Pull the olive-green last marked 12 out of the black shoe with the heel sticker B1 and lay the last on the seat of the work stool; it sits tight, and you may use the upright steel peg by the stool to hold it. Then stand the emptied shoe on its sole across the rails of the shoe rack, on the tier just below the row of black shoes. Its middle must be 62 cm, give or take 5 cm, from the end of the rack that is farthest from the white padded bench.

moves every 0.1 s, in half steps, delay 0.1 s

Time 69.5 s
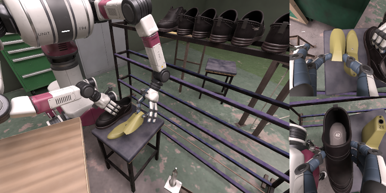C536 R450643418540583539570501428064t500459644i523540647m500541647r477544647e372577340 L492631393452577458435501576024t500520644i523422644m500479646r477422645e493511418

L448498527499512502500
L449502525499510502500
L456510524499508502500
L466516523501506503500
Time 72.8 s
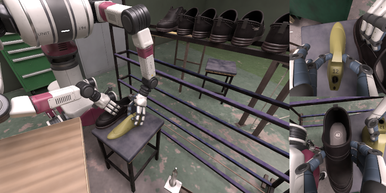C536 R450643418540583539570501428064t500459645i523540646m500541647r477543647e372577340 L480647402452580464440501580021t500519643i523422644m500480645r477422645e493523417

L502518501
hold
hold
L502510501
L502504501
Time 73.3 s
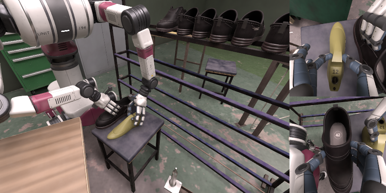C536 R450643418540583539570501428064t500459645i523540646m500541647r477543647e372577340 L480647402452580464441501581021t500519643i523422644m500480645r477422645e492523417

L502500501
L502496501
L502492501
L500490500
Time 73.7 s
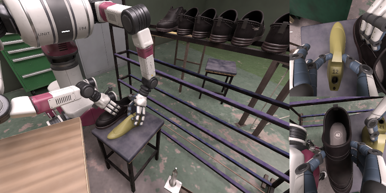C536 R450643418540583539570501428064t500459645i523540646m500541647r477543647e373577340 L480646402452580465441500581020t500519643i523422644m500481645r477422645e492521416

Lt500469482i500500501m500545468
Lt500474485m500540471
hold
hold
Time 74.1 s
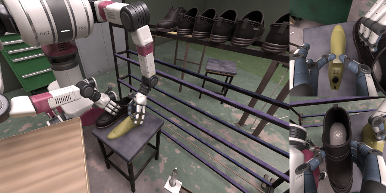C536 R450643418540583539570501428064t500459645i523540646m500541647r477543647e372577340 L480644401452580464441501581007t500512641i523422645m500488643r477422645e492520416

Lt500476485m500539472
Lt500484492i500494497m500529483r500493497
Lt500502500i500483490m500505497r500484492
Lt500516504i500482489m500486503r500480488
Lt500519504m500482504r500484490
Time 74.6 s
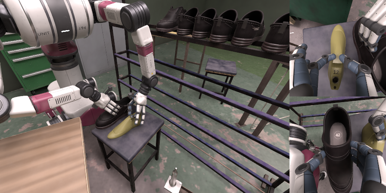C536 R450643418540583539570501428064t500459645i523540646m500541647r477543647e372577340 L480645401452580464441500581011t500515642i523409638m500486643r477409638e492520416

Lt500520504i500489491m500481504r500489491
Lm500490502
Lt500504500i500494495m500498500r500497497
Lt500499500r500498498
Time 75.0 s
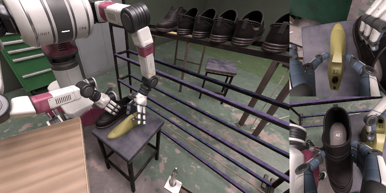C536 R450643418540583539570501428064t500459645i523540646m500541647r477543647e373577340 L480645402452580465441500581045t500532645i523398630m500469647r477401633e492521416

L499508502m500502499
L498514504
L498518504
L501518503r500498498
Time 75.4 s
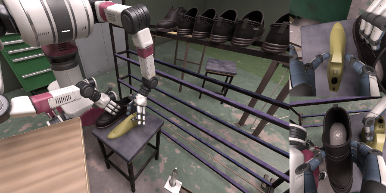C536 R450643418540583539570501428064t500459645i523540646m500541647r477543647e373577340 L480648402452580465441500581042t500530645i523397629m500471646r477402633e492523416

L502512501
hold
Lr500497498
hold
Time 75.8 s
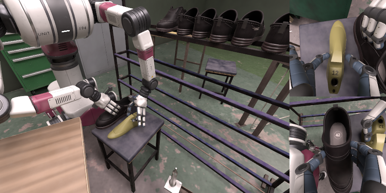C536 R450643418540583539570501428064t500459645i523540646m500541647r477543647e373577340 L480649402452580465441500581041t500530645i523397629m500471646r477404635e492524417

Lt500495500m500504500r500494494
Lm500505500
Lt500494500
Lt500494500m500499500
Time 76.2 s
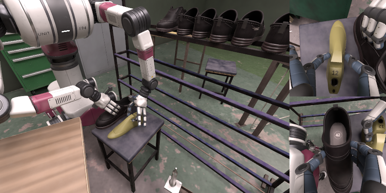C536 R450643418540583539570501428064t500459645i523540646m500541647r477543647e373577340 L480649402452580465441500581034t500526645i523397629m500474647r477399630e492524417

Lt500494500m500499500
Lt500497500
Lt500490496i500502502m500519494r500501501
Lt500483492i500506505m500531488r500503503
Lt500479491i500506505m500535485r500506505
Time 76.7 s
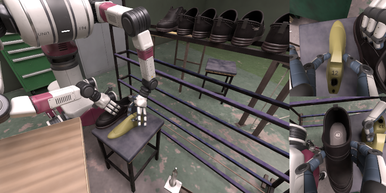C536 R450643418540583539570501428064t500459645i523540646m500541647r477543647e373577340 L480649402452580465441500581029t500522645i523399631m500476646r477399630e492524417

Lt500478491i500506505m500534485r500506505
Lt500477490i500506505m500535484r500506505
L500498500i500506505r500506505
L500494500t500476490i500507505m500536483r500507504
